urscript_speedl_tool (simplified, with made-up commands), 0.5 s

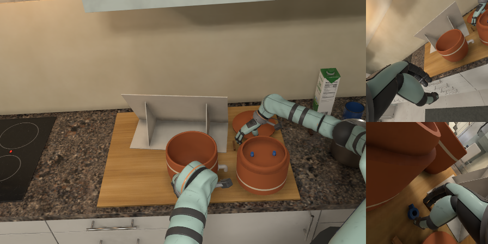R 191 1071 1067, 0 100 0, -99 0 -16, 37, tips 13 15 104, 17 64 105, 3 64 105. L -49 780 582, -1 100 0, 48 0 -88, 25, tips 13 -21 104, 18 -59 106, 3 -58 105. Base. Camera 1127, -5 66 75, 100 7 0

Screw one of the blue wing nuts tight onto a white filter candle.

right: speedl(in_tool([0.005, -0.003, 0.054, 0.00, 0.00, 0.00]), a=5)
right: rq_move(138)
right: set_thumb([0.000, 0.000, 0.000])
right: set_index([0.000, 0.000, 0.000])
right: set_middle([0.000, 0.000, 0.000])
left: speedl(in_tool([0.000, 0.000, 0.000, 0.00, 0.00, 0.00]), a=5)
left: rq_move(176)
left: set_thumb([0.000, 0.000, 0.000])
left: set_index([0.000, 0.000, 0.000])
left: set_middle([0.000, 0.000, 0.000])
set_base([0.000, 0.000, 0.000])
